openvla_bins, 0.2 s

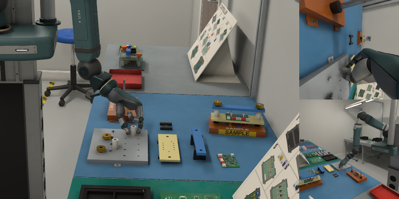R -52 95 1547, 17 94 -31, 94 -5 34, 7, tips 15 32 124, 16 64 125, 7 44 67. Base. Camera 679, 4 -93 -36

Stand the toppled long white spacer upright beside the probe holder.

128 128 128 128 128 128 30 128 127 128 128 128 128 128 128 128 128 128 128
